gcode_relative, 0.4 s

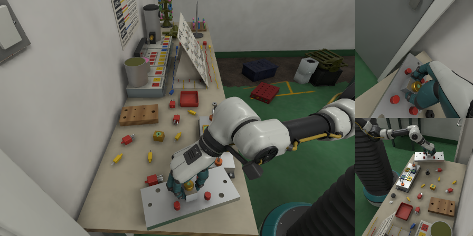R 607 -223 93, 0 0 -100, 100 -3 0, 24, tips 17 28 124, 25 66 125, 8 66 125, -10 43 56, -22 42 51. Base. Camera 696 -2 550, -22 -71 -67, -94 33 -4

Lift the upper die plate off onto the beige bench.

G91 G1 X0.2 Y2.4 Z-37.9 A0.4 B0.0 C-7.4 S8.9
